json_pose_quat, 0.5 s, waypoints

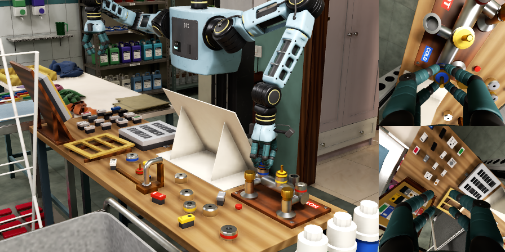R 320 -399 356, 0 0 -100, -71 71 0, 27, tips 19 -22 131, 19 22 131, -19 22 131, -19 -22 131. L 112 490 108, 0 0 -100, 86 51 0, 7, tips 19 11 130, 19 -11 130, -19 -11 130, -19 12 130. Base. Camera 1011 1592 684, -47 -83 -31, -87 50 -1
{"right": {"position": [0.320, -0.399, 0.356], "rotation": [0.001, 0.384, -0.923, -0.001], "gripper": 0.027, "thumb": [0.019, -0.022, 0.131], "index": [0.019, 0.022, 0.131], "middle": [-0.019, 0.022, 0.131], "ring": [-0.019, -0.022, 0.131]}, "left": {"position": [0.112, 0.490, 0.108], "rotation": [0.000, -0.493, -0.870, 0.003], "gripper": 0.007, "thumb": [0.019, 0.011, 0.130], "index": [0.019, -0.011, 0.130], "middle": [-0.019, -0.011, 0.130], "ring": [-0.019, 0.012, 0.130]}, "base": [0.000, 0.000, 0.000]}

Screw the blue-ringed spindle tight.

{"right": {"position": [0.320, -0.400, 0.355], "rotation": [0.002, 0.384, -0.923, -0.002]}, "left": {"position": [0.113, 0.490, 0.109], "rotation": [0.000, -0.909, -0.417, -0.001], "gripper": 0.000, "thumb": [0.019, 0.003, 0.127], "index": [0.019, 0.003, 0.123], "middle": [-0.019, 0.003, 0.123], "ring": [-0.019, -0.002, 0.124]}}
